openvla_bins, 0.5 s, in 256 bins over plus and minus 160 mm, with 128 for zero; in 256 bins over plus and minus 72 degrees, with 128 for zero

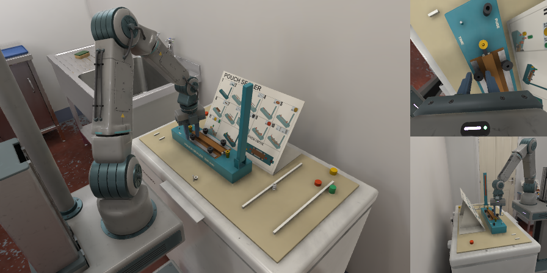R -52 -7 1164, 7 81 58, 92 -27 27, 31. Base. Camera 764, -6 -81 -58

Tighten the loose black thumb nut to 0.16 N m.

128 128 128 122 47 70 72 128 128 128
